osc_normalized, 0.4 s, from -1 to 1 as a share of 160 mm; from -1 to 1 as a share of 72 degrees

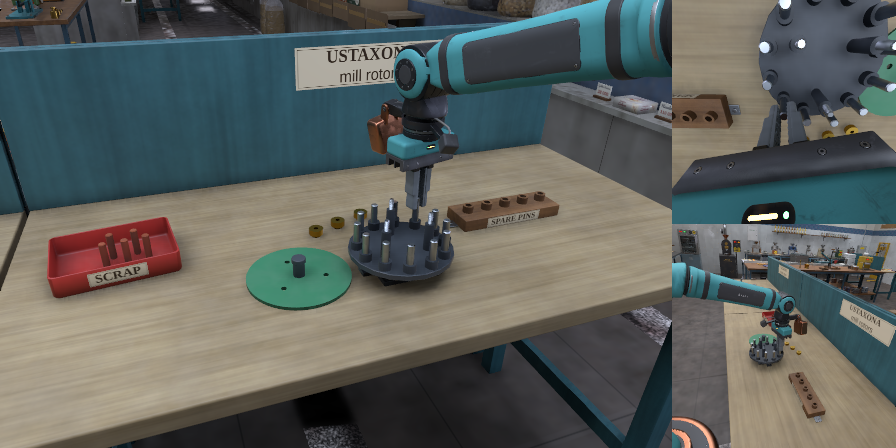R 613 -192 894, 0 0 -100, 33 94 0, 11. Base. Camera 225 545 1294, 53 -70 -48, -79 -61 0

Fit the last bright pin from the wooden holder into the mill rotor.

[-0.004, 0.001, -0.045, 0.000, 0.000, 0.000, 0.99, 0.000, 0.000, 0.000]
